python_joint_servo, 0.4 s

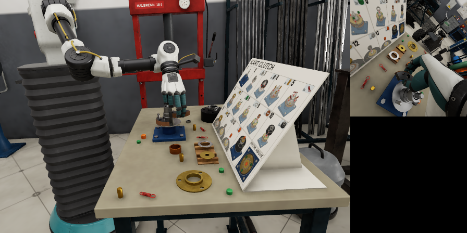R joints 6 51 82 14 -95 99, 344 -652 951, 3 1 -100, -29 -96 -2, 18, tips 15 29 124, 24 62 125, 7 62 125, -10 42 56, -22 42 51. Torso joints 443. Base. Camera 43 -1312 1185, 37 87 -32, 91 -41 -5
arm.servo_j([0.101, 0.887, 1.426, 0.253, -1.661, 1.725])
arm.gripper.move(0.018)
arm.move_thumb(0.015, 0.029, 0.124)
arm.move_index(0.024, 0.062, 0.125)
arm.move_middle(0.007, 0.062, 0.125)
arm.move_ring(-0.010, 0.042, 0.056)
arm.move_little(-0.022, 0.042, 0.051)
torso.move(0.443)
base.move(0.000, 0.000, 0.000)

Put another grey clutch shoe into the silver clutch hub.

arm.servo_j([0.183, 0.836, 1.338, 0.196, -1.722, 1.781])
arm.gripper.move(0.004)
arm.move_thumb(0.019, 0.059, 0.112)
arm.move_index(0.021, 0.046, 0.120)
arm.move_middle(0.005, 0.047, 0.119)
arm.move_ring(-0.011, 0.042, 0.056)
arm.move_little(-0.021, 0.041, 0.051)
